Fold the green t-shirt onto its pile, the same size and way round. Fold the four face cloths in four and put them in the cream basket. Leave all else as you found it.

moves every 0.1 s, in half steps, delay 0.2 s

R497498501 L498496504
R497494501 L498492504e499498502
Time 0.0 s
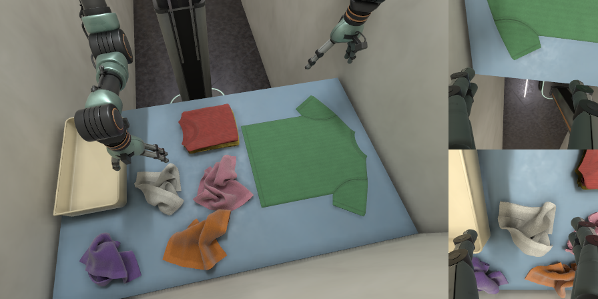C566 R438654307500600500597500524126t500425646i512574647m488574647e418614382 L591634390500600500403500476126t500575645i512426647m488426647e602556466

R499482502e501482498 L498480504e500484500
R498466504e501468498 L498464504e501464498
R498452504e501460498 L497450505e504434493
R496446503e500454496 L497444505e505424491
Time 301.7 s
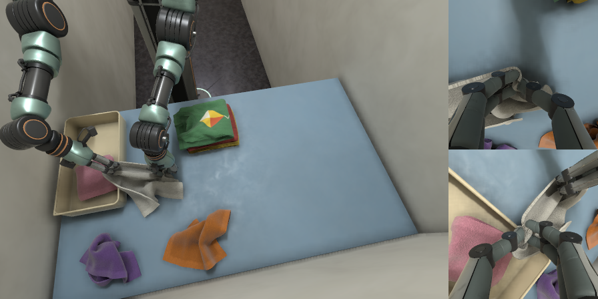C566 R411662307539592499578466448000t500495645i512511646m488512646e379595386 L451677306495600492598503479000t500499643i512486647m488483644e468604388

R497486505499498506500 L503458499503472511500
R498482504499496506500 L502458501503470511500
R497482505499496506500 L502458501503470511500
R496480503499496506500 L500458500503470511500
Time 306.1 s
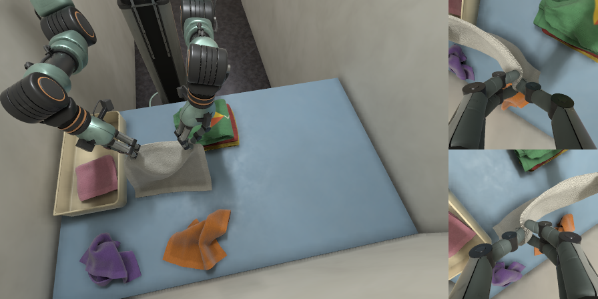C566 R437632306533594495592467479000t500495645i512510646m488511646e397600383 L480632315478595478578531554000t500499643i512487647m488484644e482604401

R486452501494500499500 L486452501494500503500
R486452501494500499500 L487452500494498503500
R487454500493500496500 L488454500
R487458500495500497500 L487458502496500503500
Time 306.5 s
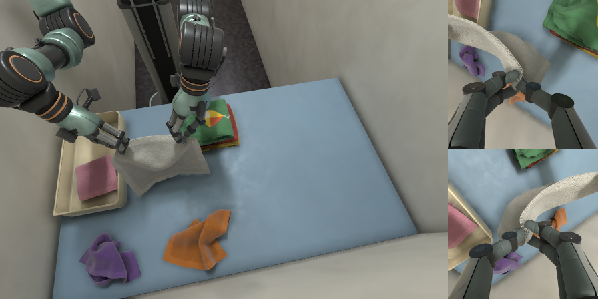C566 R434622306535593491591464479000t500496645i512510646m488511646e396600382 L477622314476593474578535553000t500499643i512487647m488484644e480603400

R490472501496502498500 L492472502
L496488503
hold
hold
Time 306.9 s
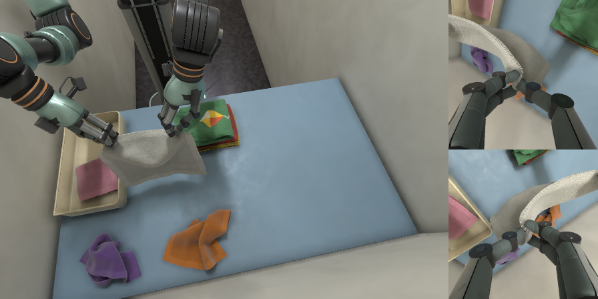C566 R432614305537592487590461480000t500496644i512510646m488511646e395600381 L475614314474592471577538552000t500499643i512487647m488484644e478601398

R501498503
hold
hold
hold
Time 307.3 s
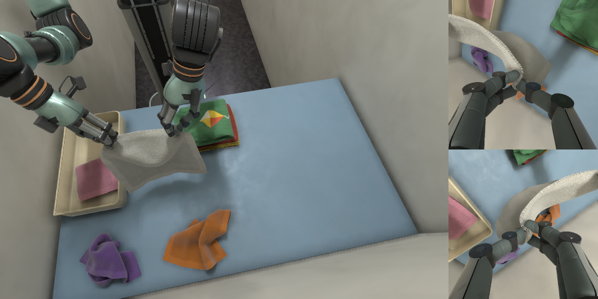C566 R432614305537592487590461480000t500496644i512510646m488511646e395600381 L475614314474592471577538552000t500499643i512487647m488484644e478601398

hold
hold
hold
hold
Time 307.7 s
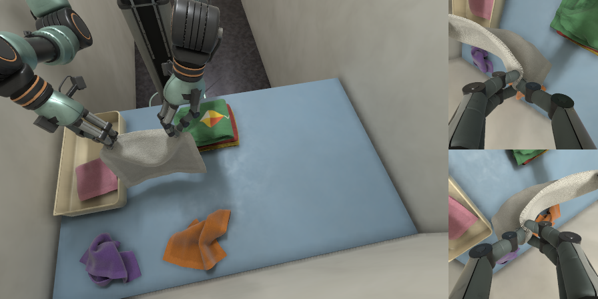C566 R432614306537592487590461480000t500496644i512510646m488511646e395600381 L475614314474592471577538552000t500499643i512487647m488484644e478601398

hold
hold
hold
hold
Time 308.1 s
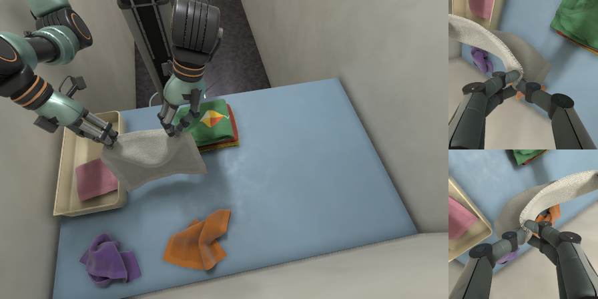C566 R432614306537592487590461480000t500496644i512510646m488511646e395600381 L475614314474592471577538552000t500499643i512487647m488484644e478601398

hold
hold
hold
hold
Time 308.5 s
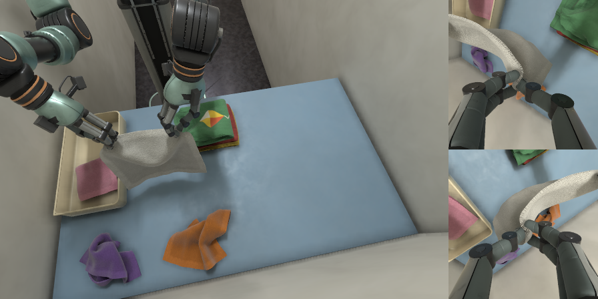C566 R432614306537592487590461480000t500496644i512510646m488511646e395600381 L475614314474592471577538552000t500499643i512487647m488484644e478601398

hold
hold
hold
R501506519502498496500 L501506519497500501500
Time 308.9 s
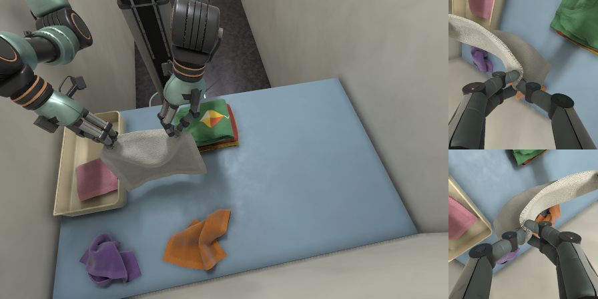C566 R432614306537592487590461480000t500496644i512510646m488511646e395600381 L475614314474592471577538552000t500499643i512487647m488484644e478601398

R501514535504498493500 L501514535498500504500
R499516538505498491500 L501518539
R502516530505498491500 L503516531499500502500
R501518519505498491500 L502518522499500502500
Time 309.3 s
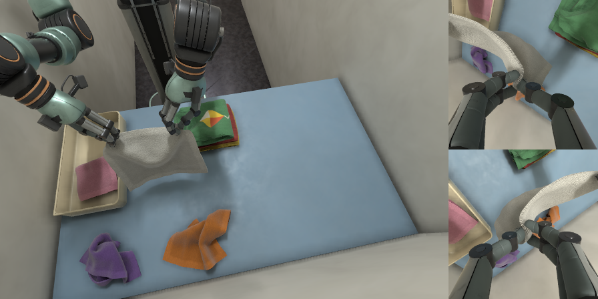C566 R432616309539591488589459480000t500496644i512510646m488511646e394602383 L475615317473592470576539552000t500499643i512487647m488484644e478604401

R500520509506500494500 L501520510501500503500
R501520498502500501500 L501518498502502501500
R504518489498500508500 L502518488505502496500
R508516477497500514500 L505518475506500494500
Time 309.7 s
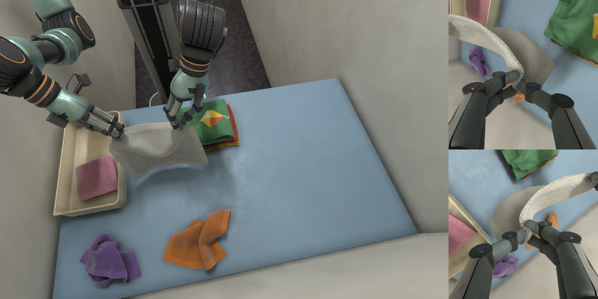C566 R432620313544589492587455480000t500496644i512510646m488511646e392605386 L475620322472591470576540552000t500499643i512487647m488484644e479608406

R508516465497502514500 L508516465506500494500
R509518459497502514500 L510518457506500494500
R511520456495502513500 L509518455506500494500
R510518457495502513500 L506520455506498494500
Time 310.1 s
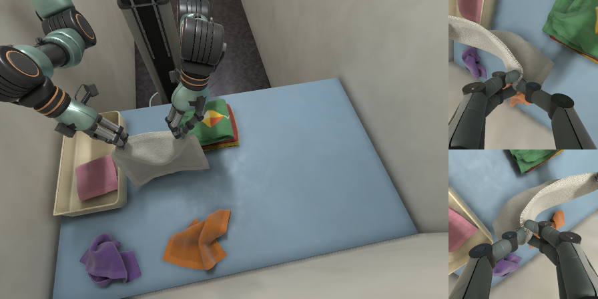C566 R433624308537592490590462480000t500496644i512509646m488511646e395603384 L477624317474593474577536552000t500499643i512487647m488484644e479605402

R508518461495502513500 L506520460505498496500
R508520465 L508522465502500496500
R507524467 L508524468
R506528469500500500500 L506526469
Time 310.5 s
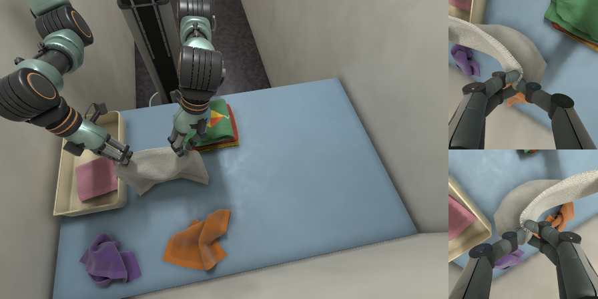C566 R435629298528595488593470479000t500496644i512509646m488511646e397597379 L478629307478595479578530555000t500499643i512487647m488484644e482598395

R505528471 L506526469
R505528471 L505528471
R505528471 L505528473
R505528473 L505528473
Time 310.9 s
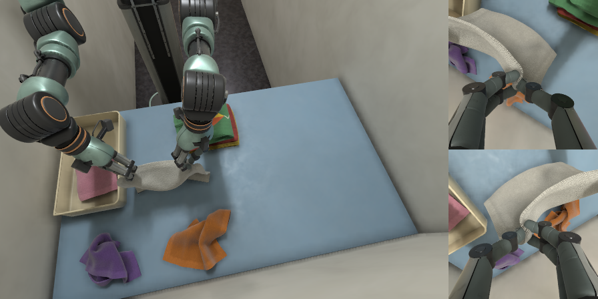C566 R437635291526596488594472479000t500496644i512509646m488511646e396591373 L480635299479595479579529554000t500499643i512487647m488484644e484593390

R505530475497500501500 L505530473
R504532477490502497500 L505532475492498498500
R503532479482502495500 L505532478484498496500
R503534481480502496500 L503534481481498497500
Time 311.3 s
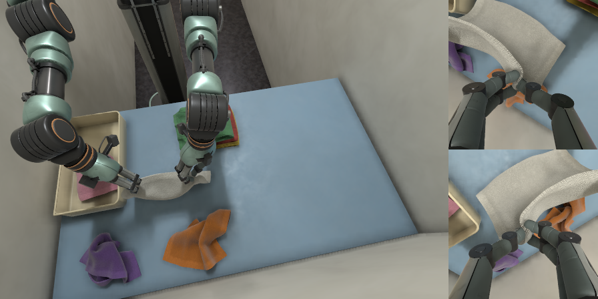C566 R438642284526596487594472480000t500496644i512509646m488511646e395584367 L481642293479595479579529554000t500499643i512487647m488484644e486585385

R503532481478502495500 L503532481481498497500
R503536481479502493500 L505536482480496496500
R503538481479502493500 L503538481481496494500
R503538481480502496500 L502538483482498495500
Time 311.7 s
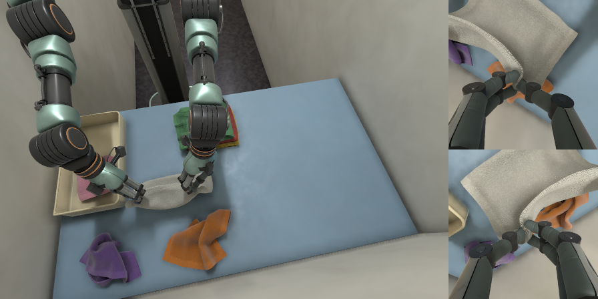C566 R439649279529592474592466483000t500496644i512509646m488511646e395586369 L482649287481593468579534552000t500499643i512487647m488484644e487586386

R501536485480504496500 L502534483482498495500
R500518491 L502520492488498498500
R499506502
R498494504498500499500 L500496504
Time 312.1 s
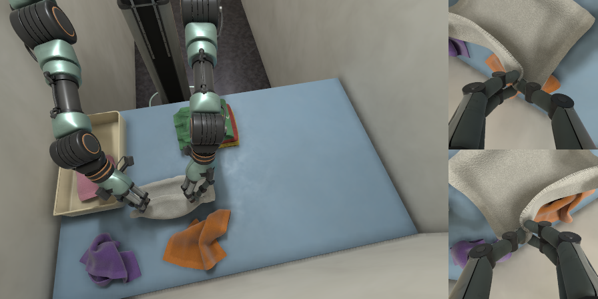C566 R440658274532586461591460486000t500496644i512509646m488511646e394588370 L483658282486588456579537549000t500499643i512487647m488484644e486587386

hold
hold
hold
hold
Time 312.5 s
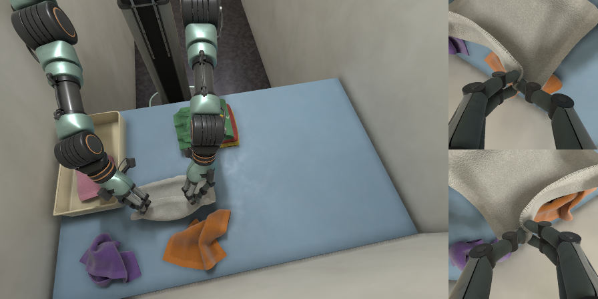C566 R440659273533585459590459487000t500496644i512509646m488511646e394589370 L483659282486587453579538548000t500499643i512487647m488484644e486588387

hold
R499494506 L499496506
hold
hold
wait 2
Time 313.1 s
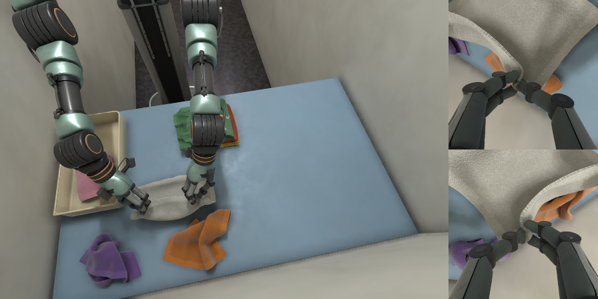C566 R440659273533585459590459487000t500496644i512509646m488511646e394589371 L483659282486587454579538548000t500499643i512487647m488484644e486588387

hold
B502500500
B504500500
B507500500
B507500500
B505500500
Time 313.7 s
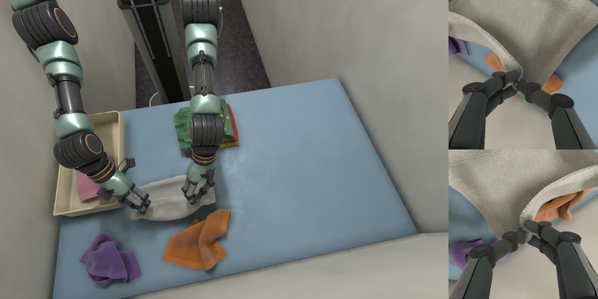C566 R441658273533585459590459487000t500496644i512509646m488511646e394589370 L484659281486587453579538548000t500499643i512487647m488484644e486588386

hold
hold
B501500500
B502500501
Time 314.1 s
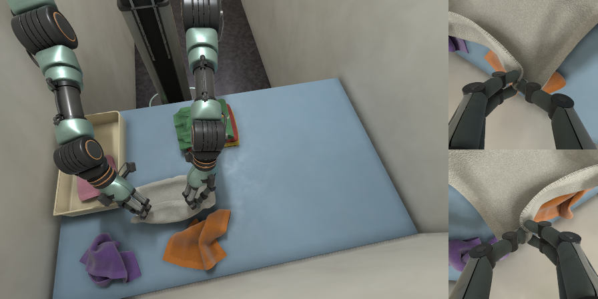C566 R441659270533585459590459487000t500496644i512509646m488511646e394589368 L484659278486588454579538548000t500499643i512487647m488484644e487588384

B503500501
B503500500
B504500500
B505500500
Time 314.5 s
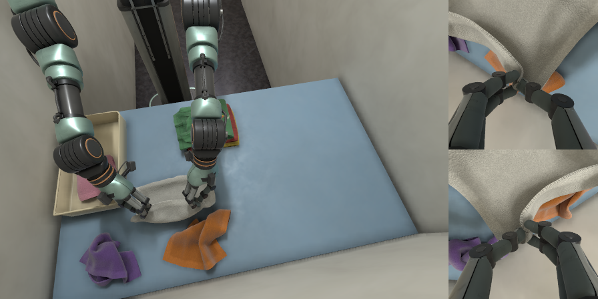C566 R441658270533585459590459487000t500496644i512509646m488511646e395589367 L484659279486587453579538548000t500499643i512487647m488484644e487588383

B505500500
B505500500
B505500500
B505500500
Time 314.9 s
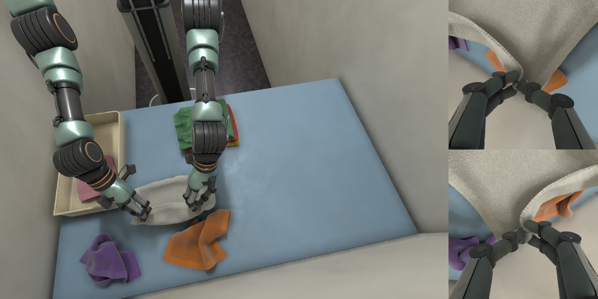C566 R442659268533585459590459487000t500496644i512509646m488511646e395589365 L485659277486587453579538548000t500499643i512487647m488484644e487588382

B505500500
B505500501
B505500501
B505500500
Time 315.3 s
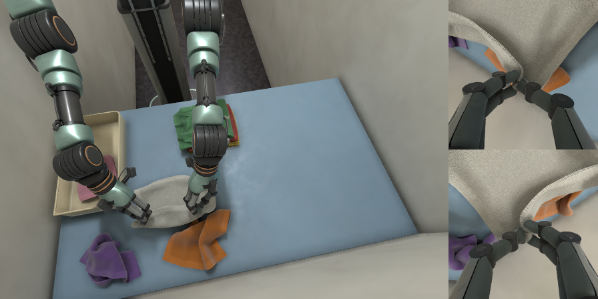C566 R442659266533585459590459487000t500496644i512509646m488511646e395589363 L485659275486587454579538548000t500499643i512487647m488484644e488588379

B505500500
B504500500
B503500500
B503500500
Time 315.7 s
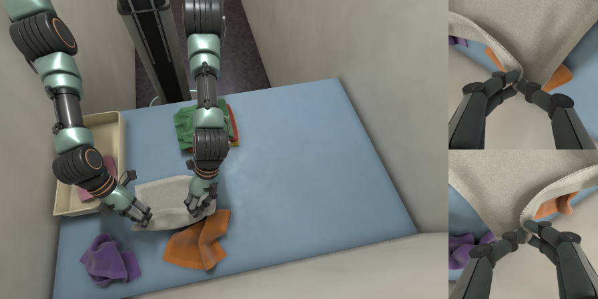C566 R443659264533585459590459487000t500496644i512509646m488511646e396589361 L486659273486587453579538548000t500499643i512487647m488484644e488588377

hold
B502500500
hold
hold
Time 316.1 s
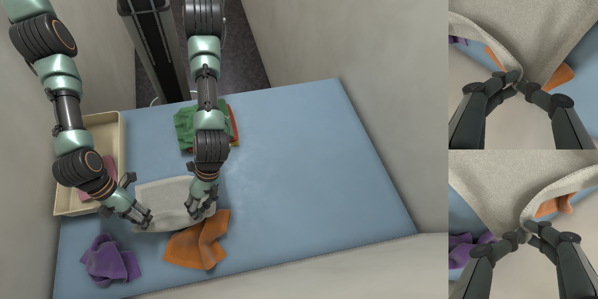C566 R443659263533585459590459487000t500496644i512509646m488511646e396589360 L486659271486587453579538548000t500499643i512487647m488484644e489588376

hold
hold
R498482508502500501500 L500480509502500501500
R497468510506500501500 L499466511504500500500
